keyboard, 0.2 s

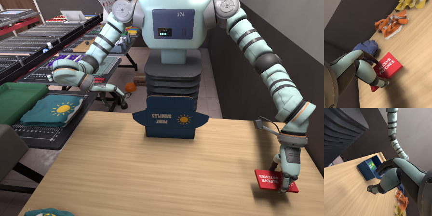R -193 420 525, 25 96 -10, 96 -23 13, 44, tips 13 11 105, 18 68 105, 3 68 105. L 319 490 248, 0 100 -1, 13 1 99, 35, tips 13 -7 105, 13 -72 105, 5 -37 53. Base. Camera 562, -2 64 76, 100 3 0

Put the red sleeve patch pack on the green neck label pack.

L> a9 r3 w30 x15
